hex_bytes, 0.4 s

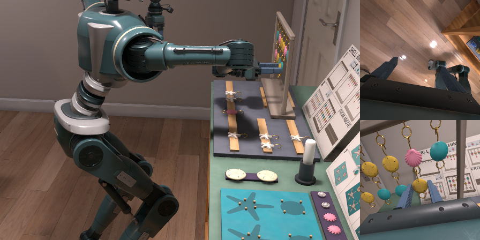R 371 549 1691, 100 -2 -4, -4 1 -100, 38. L -103 592 2212, 0 100 0, 42 0 -91, 110. Base. Camera 722, 1 41 91, 100 -2 0

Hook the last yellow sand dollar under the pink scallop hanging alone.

7EA7FB8B3800800800B76800800800800800800000800800800
